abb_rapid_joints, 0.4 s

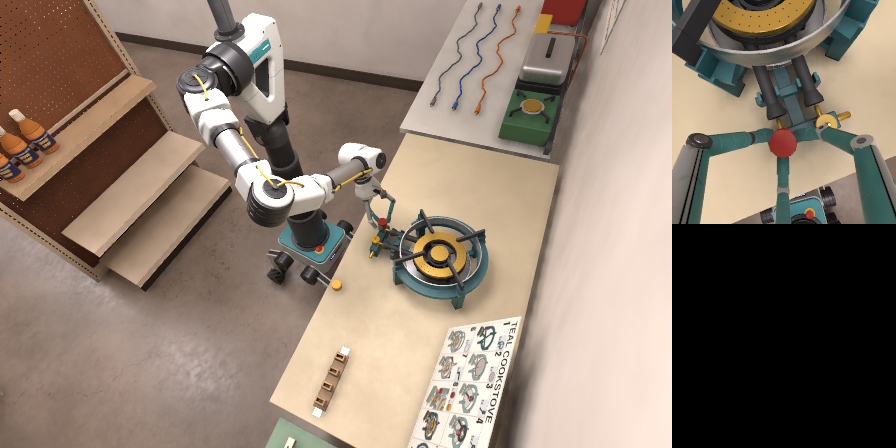R joints 77 29 -108 105 -128 71 43, 467 -52 93, 30 -4 -95, -68 -71 -18, 25, tips 0 -20 199, 17 10 198, -16 8 198. Torso joints 523. Base. Camera 887 -695 1222, -41 41 -82, 83 54 -14
MoveAbsJ [76.8,28.8,-108.2,105.1,-127.6,71.0,42.9], vmax, fine, tool0;
g_MoveTo 25.4;
Set_thumb [0.0,-20.2,198.9];
Set_index [16.8,9.7,198.3];
Set_middle [-15.8,7.8,197.8];
Set_torso [523.5];
Set_base [0.0,0.0,0.0];

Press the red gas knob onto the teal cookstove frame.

MoveAbsJ [76.2,29.7,-108.0,104.4,-127.1,69.0,41.7], vmax, fine, tool0;
g_MoveTo 21.8;
Set_thumb [0.0,9.8,187.4];
Set_index [-18.2,-13.9,179.8];
Set_middle [18.3,-12.7,180.2];
